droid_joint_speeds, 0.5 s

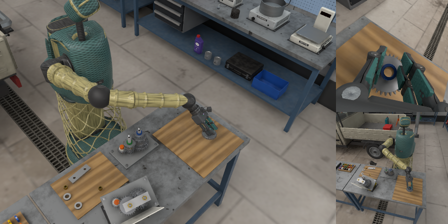R joints 108 -1 68 75 -109 -46 65, 918 311 122, 64 31 -70, 44 -90 0, 32. Torso joints 574. Base. Camera 1598 -659 1455, -51 47 -72, 64 77 5

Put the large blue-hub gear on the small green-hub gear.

[0.23, 0.38, -0.02, 0.57, -0.07, -0.10, 0.23, 0.82, -0.001, 0.000, 0.000, 0.000]
